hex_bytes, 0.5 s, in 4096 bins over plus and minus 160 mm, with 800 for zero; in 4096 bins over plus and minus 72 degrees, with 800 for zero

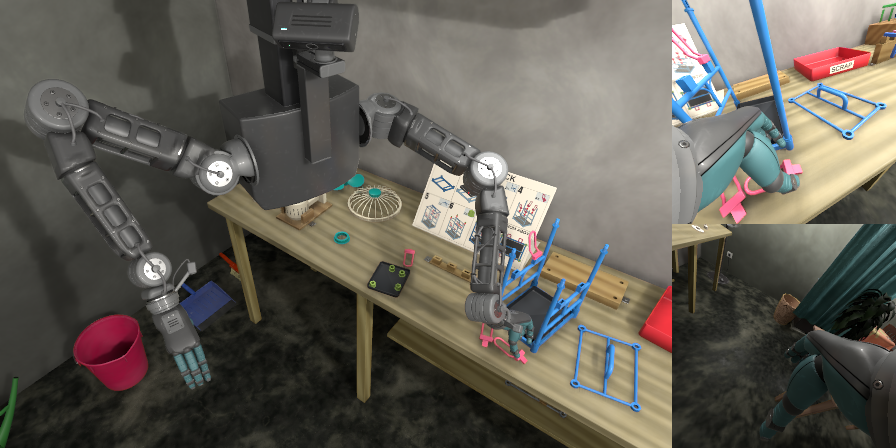R -337 829 564, 0 100 0, 54 0 -84, 96, tips 15 -12 123, 21 106 124, 4 106 125, -13 107 122. L 477 1024 714, 27 92 -28, -73 0 -69, 31, tips 15 -15 124, 15 -78 125, 6 -44 74, -10 -40 66. Base. Camera 1078, -2 63 78, 100 3 0

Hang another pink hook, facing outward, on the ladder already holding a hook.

80080080080080080000080080080080080080080080080080080080074680C95E800800800B6F8018047FB8008037FA800803805800803806800800800
